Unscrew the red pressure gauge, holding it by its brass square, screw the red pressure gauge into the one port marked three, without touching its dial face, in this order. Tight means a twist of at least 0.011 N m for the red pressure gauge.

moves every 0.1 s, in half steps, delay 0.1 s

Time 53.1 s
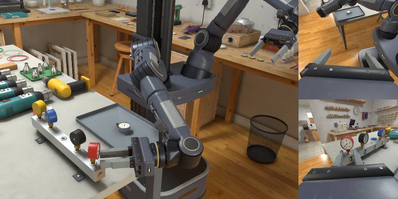C526 R471617405401501487487499599030e502592482 L611583525433566466464511593110e619521613

hold
hold
hold
R488498502
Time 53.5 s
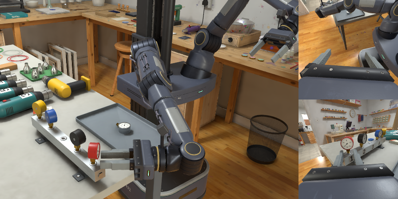C526 R471617404400499492492499600030e508598482 L611583525433566466464511593110e619521613

R480498501
R480498501
R484498502
R488498502
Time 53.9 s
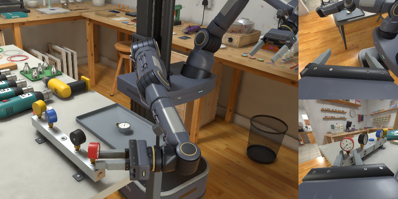C526 R468617404400499492492499600030e505598482 L611583525433566466464511593110e619521613

R492496503498500500480
hold
hold
hold
